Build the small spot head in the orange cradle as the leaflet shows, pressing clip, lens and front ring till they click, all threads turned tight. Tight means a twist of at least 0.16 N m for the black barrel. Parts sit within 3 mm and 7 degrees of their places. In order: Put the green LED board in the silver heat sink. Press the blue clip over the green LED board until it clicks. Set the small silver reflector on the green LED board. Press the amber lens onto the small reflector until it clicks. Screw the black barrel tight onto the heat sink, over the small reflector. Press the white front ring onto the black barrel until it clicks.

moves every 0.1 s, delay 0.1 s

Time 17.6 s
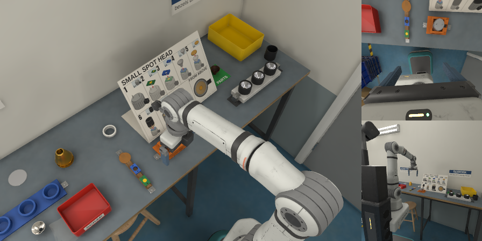C555 R499715370501600500563500577110e561642302

hold
B503500506
B509500520
B517501541
R498501500 B523501560
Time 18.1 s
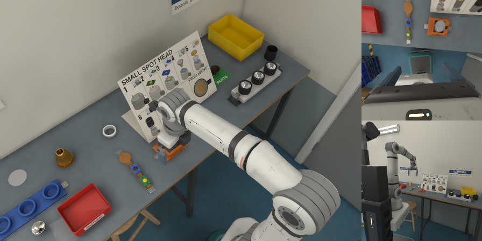C555 R493715370501600500561500579110e558642304

R499500499 B527501574
B527502577
B523502573
B515502558
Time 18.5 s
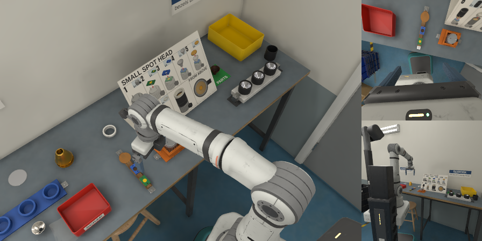C555 R473715364501600500548500588110e548642308

hold
hold
hold
R501500501
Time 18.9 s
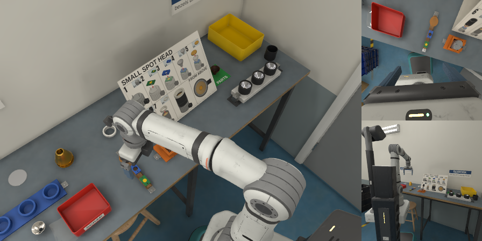C555 R470715360501600500543500590110e547642309

hold
hold
hold
hold
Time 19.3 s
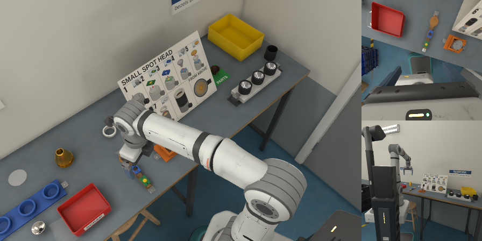C555 R470715360501600500543500590110e547642309

hold
hold
R499509503500502500460 B500500500
R498520508500505500460
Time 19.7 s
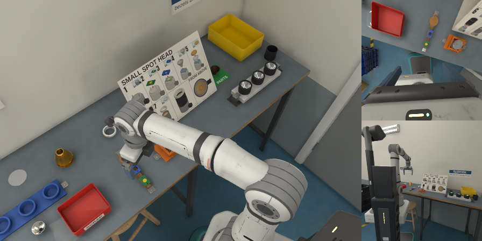C555 R470717361501600500544500590107e547642309

R497534513500509500460
R495545516500511500460
R494552516500512500460
R496554514500512501460
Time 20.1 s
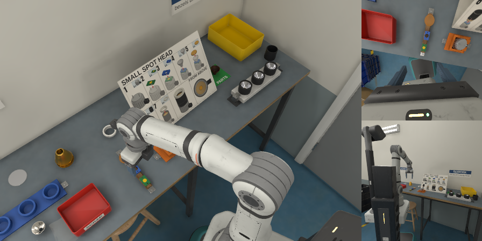C555 R468738368501600499559500580067e539643315

R497556511500512501465
R498555508501512500500
R498551505501511500500
R499545502500510501500
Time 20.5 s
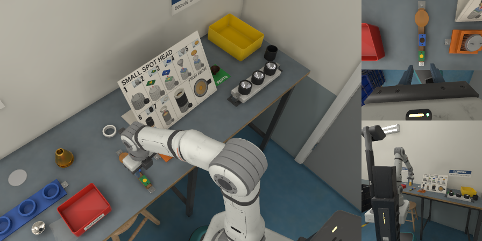C555 R467761371501600500572500569036e527645324

R500534501500507501500
R500522500
R500511500501501500500
hold
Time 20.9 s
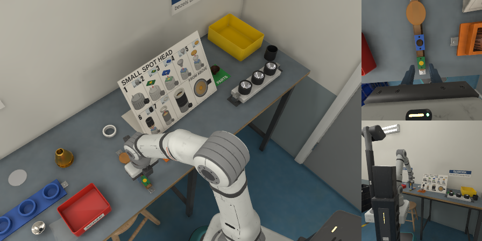C555 R467770371500600500576500565036e522647328

hold
hold
R499510499
R499519499499499500500
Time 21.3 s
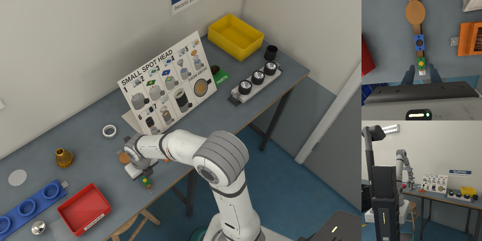C555 R467771370500600500576500565036e521648329

R499519500
R500513500
R500506499
R500502500
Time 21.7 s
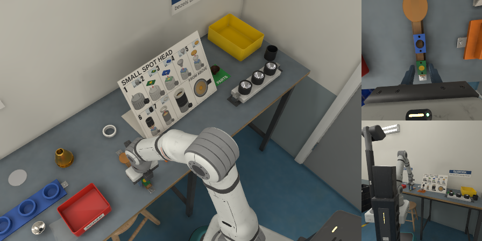C555 R467778370500600499575500566036e517650332

hold
R500500500500500500494
hold
R500500500500500500494
R501500500500500500494
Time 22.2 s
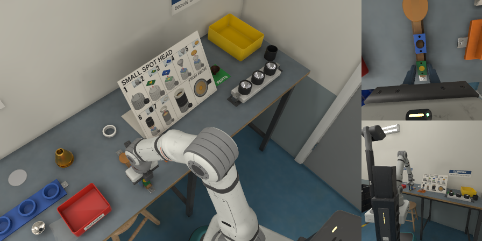C555 R467778370500600499575500566027e517650332

R501500500500500500494
hold
R500500500500500500494
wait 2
R500489500500501500500
